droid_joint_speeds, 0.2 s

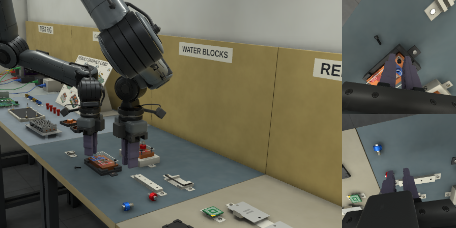R joints 8 48 -50 112 -72 -52 -54, 246 -236 112, -1 0 -100, 0 100 0, 18. L joints 8 17 -51 88 -59 -70 55, 269 56 49, 0 0 -100, 81 59 0, 16. Torso joints 646. Base. Camera -278 -1084 505, 59 76 -25, 79 -61 3

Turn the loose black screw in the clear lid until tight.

[0.00, 0.00, 0.00, 0.00, 0.00, 0.00, 0.00, 0.81, -0.50, -0.17, 0.53, 0.14, 0.73, -0.34, 1.05, 0.82, 0.000, 0.000, 0.000, 0.00]
